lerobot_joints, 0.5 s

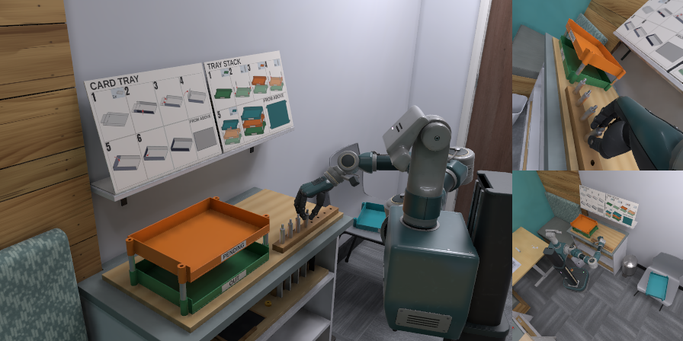R joints 75 121 -80 119 126 -44 -43, 345 -423 882, 18 9 -98, 87 44 20, 11, tips 15 31 125, 21 57 126, 4 58 126, -13 56 122, -27 58 110. Torso joints 542. Base. Camera 172 913 1566, 23 -90 -36, -97 -25 0
{"j1.pos": 75.3, "j2.pos": 121.0, "j3.pos": -79.9, "j4.pos": 119.0, "j5.pos": 126.1, "j6.pos": -43.5, "j7.pos": -43.3, "grip.pos": 11, "thumb_x.pos": 15.2, "thumb_y.pos": 31.4, "thumb_z.pos": 124.5, "index_x.pos": 21.3, "index_y.pos": 56.7, "index_z.pos": 125.7, "middle_x.pos": 4.1, "middle_y.pos": 57.7, "middle_z.pos": 125.6, "ring_x.pos": -12.8, "ring_y.pos": 56.3, "ring_z.pos": 121.8, "little_x.pos": -27.2, "little_y.pos": 58.2, "little_z.pos": 109.5, "t1.pos": 541.7, "forward.pos": 0.0, "left.pos": 0.0, "turn_left.pos": 0.0}

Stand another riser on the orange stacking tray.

{"j1.pos": 75.1, "j2.pos": 121.2, "j3.pos": -74.3, "j4.pos": 118.5, "j5.pos": 126.7, "j6.pos": -47.7, "j7.pos": -40.2, "grip.pos": 0, "thumb_x.pos": 16.2, "thumb_y.pos": 39.6, "thumb_z.pos": 122.7, "index_x.pos": 20.3, "index_y.pos": 52.1, "index_z.pos": 123.6, "middle_x.pos": 4.1, "middle_y.pos": 55.7, "middle_z.pos": 124.1, "ring_x.pos": -12.8, "ring_y.pos": 52.0, "ring_z.pos": 121.7, "little_x.pos": -27.3, "little_y.pos": 54.8, "little_z.pos": 109.5, "t1.pos": 541.7, "forward.pos": 0.0, "left.pos": 0.0, "turn_left.pos": 0.0}
